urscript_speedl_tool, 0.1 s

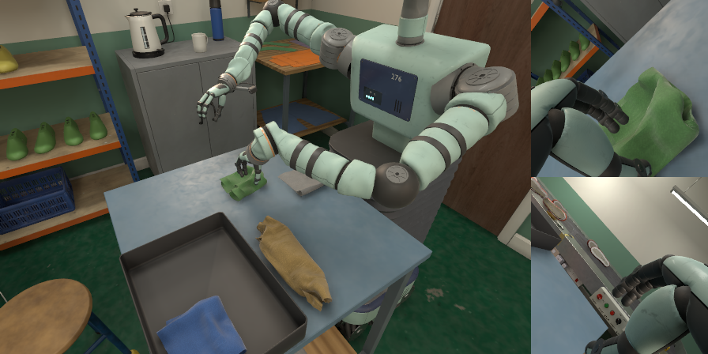R -180 414 867, -30 85 -44, -48 -53 -70, 50, tips 13 8 105, 18 70 105, 4 71 105. L -51 528 698, -2 100 3, 67 4 -74, 40, tips 13 -12 105, 18 -65 105, 3 -65 105. Base. Camera 576, -1 60 80, 100 1 0

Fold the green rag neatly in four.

speedl(in_tool([0.000, 0.000, 0.000, 0.00, 0.00, 0.00]), a=5) # right
rq_move(99) # right
set_thumb([0.000, 0.000, 0.000]) # right
set_index([0.000, 0.000, 0.000]) # right
set_middle([0.000, 0.000, 0.000]) # right
speedl(in_tool([-0.009, 0.022, -0.001, 0.08, -0.02, 0.01]), a=5) # left
rq_move(144) # left
set_thumb([0.000, 0.024, 0.001]) # left
set_index([0.000, 0.000, 0.000]) # left
set_middle([0.000, -0.010, 0.000]) # left
set_base([0.000, 0.000, 0.00])
